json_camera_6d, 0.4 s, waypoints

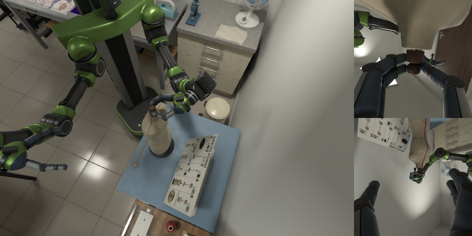R -401 102 603, 81 -11 58, -43 -78 46, 126, tips 0 -73 146, 12 72 147, -12 71 147. L -95 -38 732, -97 19 15, 11 90 -42, 18, tips 0 18 144, 12 -18 146, -12 -16 146. Base. Camera 1921, 1 -42 -91
{"right": {"position": [-0.401, 0.102, 0.603], "rotation": [-0.398, 0.620, 0.676, -0.431, -0.777, 0.459], "gripper": 0.126, "thumb": [0.000, -0.073, 0.146], "index": [0.012, 0.072, 0.147], "middle": [-0.012, 0.071, 0.147]}, "left": {"position": [-0.095, -0.038, 0.732], "rotation": [0.209, 0.388, 0.898, 0.111, 0.903, -0.416], "gripper": 0.018, "thumb": [0.000, 0.018, 0.144], "index": [0.012, -0.018, 0.146], "middle": [-0.012, -0.016, 0.146]}, "base": [0.000, 0.000, 0.000]}

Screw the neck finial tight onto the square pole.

{"right": {"position": [-0.402, 0.102, 0.603], "rotation": [-0.398, 0.620, 0.676, -0.432, -0.777, 0.459], "gripper": 0.126, "thumb": [0.000, -0.073, 0.146], "index": [0.012, 0.073, 0.147], "middle": [-0.012, 0.072, 0.147]}, "left": {"position": [-0.092, -0.035, 0.729], "rotation": [0.192, 0.468, 0.863, -0.282, 0.868, -0.408], "gripper": 0.003, "thumb": [0.000, 0.009, 0.140], "index": [0.012, -0.009, 0.143], "middle": [-0.012, -0.006, 0.143]}, "base": [0.000, 0.000, 0.000]}
